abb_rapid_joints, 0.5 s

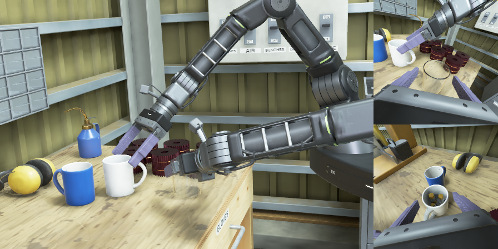R joints -22 30 -46 107 97 20 -112, 677 -323 98, 75 7 -65, 9 -100 0, 101. L joints 18 72 51 79 -4 42 -87, 555 -186 78, -11 -90 -42, -99 12 0, 101. Torso joints 532. Camera 1033 846 467, -41 -88 -23, -90 43 -6
T_ROB_R: MoveAbsJ [-21.9,30.0,-46.3,106.6,96.9,19.7,-112.0], vmax, fine, tool0;
T_ROB_R: g_MoveTo 100.9;
T_ROB_L: MoveAbsJ [17.6,71.9,51.0,79.1,-3.7,42.2,-87.5], vmax, fine, tool0;
T_ROB_L: g_MoveTo 101.2;
Set_torso [531.7];

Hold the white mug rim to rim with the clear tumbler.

T_ROB_R: MoveAbsJ [-36.3,17.0,-57.7,111.7,67.2,16.8,-86.8], vmax, fine, tool0;
T_ROB_R: g_MoveTo 109.9;
T_ROB_L: MoveAbsJ [20.6,62.1,54.6,80.9,-1.1,48.4,-83.0], vmax, fine, tool0;
T_ROB_L: g_MoveTo 110.0;
